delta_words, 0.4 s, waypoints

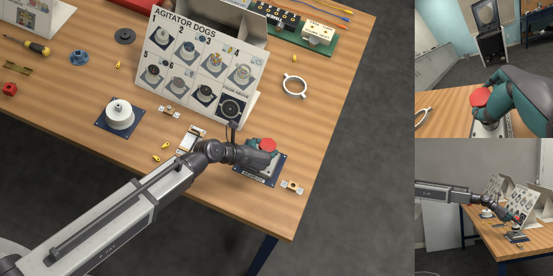R 276 1235 710, 47 56 68, 82 2 -58, 25, tips 15 13 122, 14 75 123, 7 32 70, -8 29 65, -17 31 57. Camera 1377, 6 86 51, 100 -7 0

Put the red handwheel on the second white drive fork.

R left 3 down 3 away 6 ccw 1 close 15t500514497i503482497m500500501r499500498l500500501
